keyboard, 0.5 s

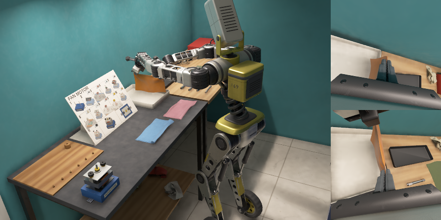R -88 820 1993, -30 74 60, 48 -43 76, 2. L -256 821 2098, -30 74 60, 48 -42 77, 2. Base. Camera 970, -3 47 88, 100 7 0

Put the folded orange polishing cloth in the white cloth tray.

R> a13 f27 s23 k3 q1 j2 x2 L> a15 f26 s26 k3 q1 j2 x2
